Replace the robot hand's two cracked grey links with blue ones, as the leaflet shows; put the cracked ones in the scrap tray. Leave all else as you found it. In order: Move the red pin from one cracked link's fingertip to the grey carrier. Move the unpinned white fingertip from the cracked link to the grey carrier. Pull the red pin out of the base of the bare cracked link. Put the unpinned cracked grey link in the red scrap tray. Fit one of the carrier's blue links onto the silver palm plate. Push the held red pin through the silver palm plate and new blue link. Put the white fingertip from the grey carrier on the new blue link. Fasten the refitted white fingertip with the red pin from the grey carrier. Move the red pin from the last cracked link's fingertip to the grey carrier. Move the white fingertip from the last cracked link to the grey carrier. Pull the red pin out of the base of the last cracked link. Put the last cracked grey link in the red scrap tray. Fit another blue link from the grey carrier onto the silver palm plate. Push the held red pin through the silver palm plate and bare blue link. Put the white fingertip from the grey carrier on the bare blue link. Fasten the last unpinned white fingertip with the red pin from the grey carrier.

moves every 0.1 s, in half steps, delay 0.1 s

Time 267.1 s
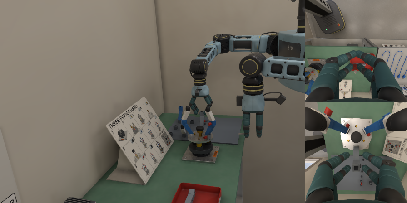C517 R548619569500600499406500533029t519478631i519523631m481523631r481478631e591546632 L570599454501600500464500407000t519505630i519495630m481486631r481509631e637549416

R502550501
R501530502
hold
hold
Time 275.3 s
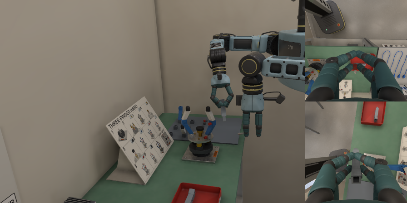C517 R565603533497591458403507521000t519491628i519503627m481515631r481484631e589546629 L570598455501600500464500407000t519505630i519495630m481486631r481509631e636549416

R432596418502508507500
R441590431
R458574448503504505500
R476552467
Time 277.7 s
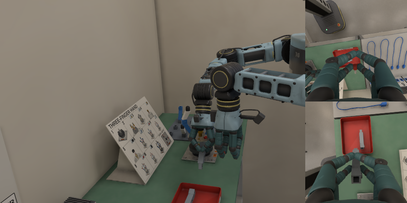C517 R533626486485591462409503542000t519491628i519503627m481515631r481484631e583558571 L543599424501600500449500414000t519505630i519495630m481486631r481509631e602549376

hold
hold
hold
hold
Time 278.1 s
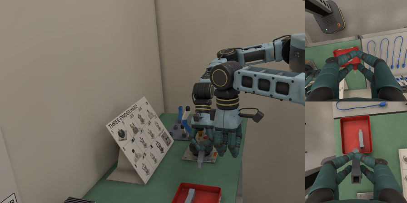C517 R534626487485591462410503543000t519491628i519503627m481515631r481484631e583559570 L543598426500600499449500414000t519505630i519495630m481486631r481509631e601549376

hold
hold
hold
R503502490495500503500
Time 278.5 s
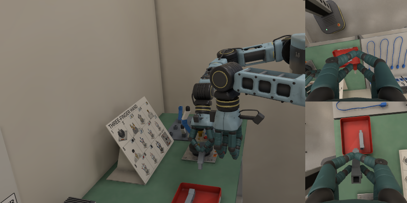C517 R533626486485591462410503542000t519491628i519503627m481515631r481484631e583559570 L543599425501600500449500414000t519505630i519495630m481486631r481509631e602549376

R499508473490498506500
R497518456480498511500 L502500499
R496526445471498517500
R493538440464496520500
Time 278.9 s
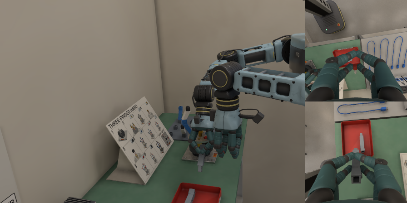C517 R533628482483589457409502542000t519491628i519503627m481515631r481484631e583561568 L543599425501600500449500414000t519505630i519495630m481486631r481509631e602549376

R493546438460494520500
R495550447462492519500
R496550460467494516500
R498546475478496513500
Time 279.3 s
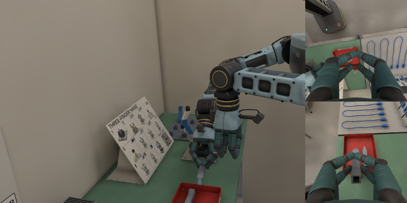C517 R531635471476575439408501538000t519491628i519503627m481515631r481484631e585572566 L543599425501600500449500414000t519505630i519495630m481486631r481509631e602549376

R501538488487498509500
R501524496
Re502506494
hold
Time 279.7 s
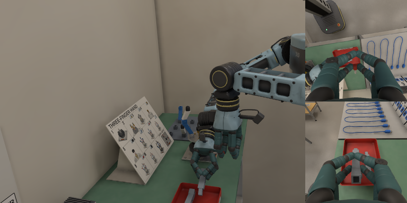C517 R531641467473568431407500536000t519491628i519503627m481515631r481484631e588580564 L543599425501600500449500414000t519505630i519495630m481486631r481509631e602549376

hold
hold
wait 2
R504496501
R506496502
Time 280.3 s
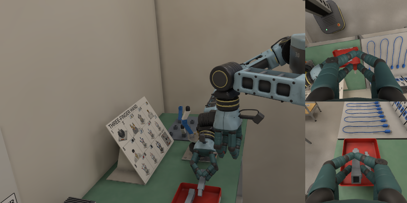C517 R530642467473567431407500536000t519491628i519503627m481515631r481484631e588580564 L543599425501600500449500414000t519505630i519495630m481486631r481509631e602549376

hold
hold
hold
R502522501498500499500
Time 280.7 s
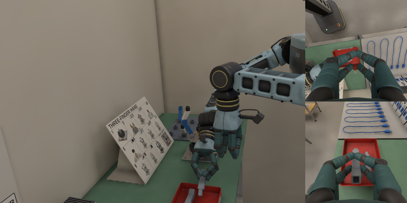C517 R531642467473567431407500536000t519491628i519503627m481515631r481484631e588580564 L543599425501600500449500414000t519505630i519495630m481486631r481509631e602549376

R502544499
R505560497
R505562495
R504558499
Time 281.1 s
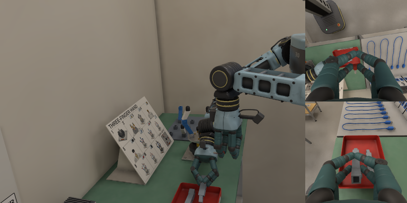C517 R531650466473567430407500536000t519491628i519503627m481515631r481484631e590584561 L543599425501600500449500414000t519505630i519495630m481486631r481509631e602549376

R504548501
R503530503
hold
hold
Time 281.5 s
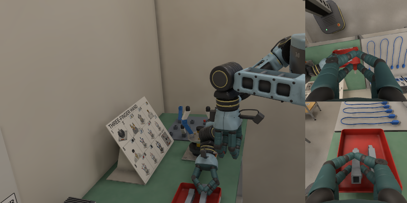C517 R531658466473566430407500536000t519491628i519503627m481515631r481484631e593590557 L543599425501600500449500414000t519505630i519495630m481486631r481509631e601549376

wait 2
Rt500503499i500496498m500483493r500517493
Rt500496501i500505502m500492497r500508497
Rt500489503i500515504m500503500r500497500
Rt500487503i500519504m500507500r500493500
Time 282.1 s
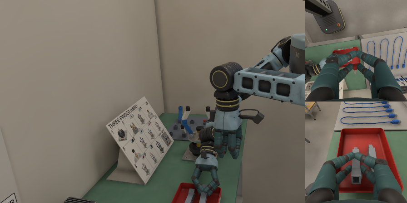C517 R531658466473567430407500536000t519491628i519503627m481515631r481484631e593590556 L543599425501600500449500414000t519505630i519495630m481486631r481509631e601549376

Rm500508500r500493500
hold
Rm500503500r500498500
Rm500501500
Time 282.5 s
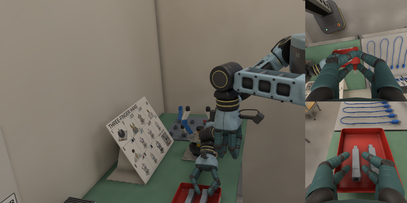C517 R531658466473567430407500536027t519478631i519521631m481523631r481477631e593590556 L543599425501600500449500414000t519505630i519495630m481486631r481509631e601549376

Rm500499500
hold
R504486507
R507466514e487476528
R510448523e480460546
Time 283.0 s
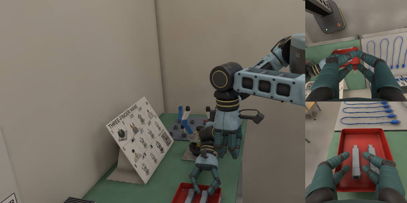C517 R531657467473567430407500536029t519478631i519522631m481523631r481477631e593589557 L543599425501600500449500414000t519505630i519495630m481486631r481509631e601549376

R513432528501500498500
R517420539505500497500
R517406554510500494500
R517396570517500492500
